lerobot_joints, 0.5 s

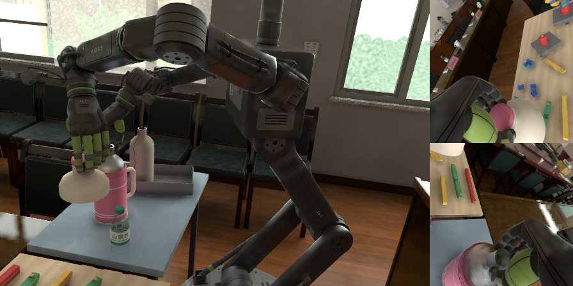R joints 65 26 -72 111 41 -81 52, 470 -5 236, 0 -1 -100, 90 44 0, 27, tips 16 26 124, 22 67 125, 4 68 125, -13 62 122, -28 64 109. L joints 117 29 -127 86 99 -103 152, 500 279 323, 0 0 -100, 27 -96 0, 39, tips 15 -18 124, 21 -72 125, 4 -73 126, -12 -66 122, -27 -68 109. Torso joints 410. Base. Camera 361 1035 670, -19 -91 -36, -98 17 8
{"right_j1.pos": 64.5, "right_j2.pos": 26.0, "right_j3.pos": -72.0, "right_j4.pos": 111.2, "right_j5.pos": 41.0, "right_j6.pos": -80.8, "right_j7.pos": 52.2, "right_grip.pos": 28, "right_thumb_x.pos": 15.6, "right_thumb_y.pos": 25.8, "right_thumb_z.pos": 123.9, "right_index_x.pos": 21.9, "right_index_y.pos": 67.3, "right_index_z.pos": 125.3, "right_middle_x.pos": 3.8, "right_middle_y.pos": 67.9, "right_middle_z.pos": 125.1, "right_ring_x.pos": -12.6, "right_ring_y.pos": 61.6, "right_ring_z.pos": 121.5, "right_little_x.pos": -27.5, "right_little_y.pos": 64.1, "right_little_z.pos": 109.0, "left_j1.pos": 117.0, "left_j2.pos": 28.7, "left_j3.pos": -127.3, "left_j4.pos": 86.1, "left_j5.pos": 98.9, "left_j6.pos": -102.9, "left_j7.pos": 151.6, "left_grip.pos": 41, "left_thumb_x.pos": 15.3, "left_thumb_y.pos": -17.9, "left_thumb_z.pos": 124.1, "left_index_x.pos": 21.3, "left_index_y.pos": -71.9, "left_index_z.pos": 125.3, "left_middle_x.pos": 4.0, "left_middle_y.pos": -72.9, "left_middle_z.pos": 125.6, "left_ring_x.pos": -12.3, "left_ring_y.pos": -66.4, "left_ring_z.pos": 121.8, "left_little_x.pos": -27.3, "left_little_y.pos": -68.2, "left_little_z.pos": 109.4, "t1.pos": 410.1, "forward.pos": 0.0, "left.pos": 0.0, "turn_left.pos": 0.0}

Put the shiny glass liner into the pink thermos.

{"right_j1.pos": 63.0, "right_j2.pos": 26.2, "right_j3.pos": -73.3, "right_j4.pos": 110.5, "right_j5.pos": 39.0, "right_j6.pos": -78.8, "right_j7.pos": 52.5, "right_grip.pos": 14, "right_thumb_x.pos": 15.6, "right_thumb_y.pos": 27.7, "right_thumb_z.pos": 123.4, "right_index_x.pos": 21.2, "right_index_y.pos": 66.3, "right_index_z.pos": 124.8, "right_middle_x.pos": 3.9, "right_middle_y.pos": 67.3, "right_middle_z.pos": 124.5, "right_ring_x.pos": -12.6, "right_ring_y.pos": 61.9, "right_ring_z.pos": 121.5, "right_little_x.pos": -27.7, "right_little_y.pos": 64.3, "right_little_z.pos": 109.0, "left_j1.pos": 116.9, "left_j2.pos": 28.6, "left_j3.pos": -127.3, "left_j4.pos": 85.9, "left_j5.pos": 98.9, "left_j6.pos": -103.0, "left_j7.pos": 151.5, "left_grip.pos": 25, "left_thumb_x.pos": 16.3, "left_thumb_y.pos": -32.0, "left_thumb_z.pos": 121.9, "left_index_x.pos": 20.6, "left_index_y.pos": -64.0, "left_index_z.pos": 123.5, "left_middle_x.pos": 4.6, "left_middle_y.pos": -67.0, "left_middle_z.pos": 123.9, "left_ring_x.pos": -12.3, "left_ring_y.pos": -66.3, "left_ring_z.pos": 121.8, "left_little_x.pos": -27.2, "left_little_y.pos": -68.0, "left_little_z.pos": 109.3, "t1.pos": 409.5, "forward.pos": 0.0, "left.pos": 0.0, "turn_left.pos": 0.0}
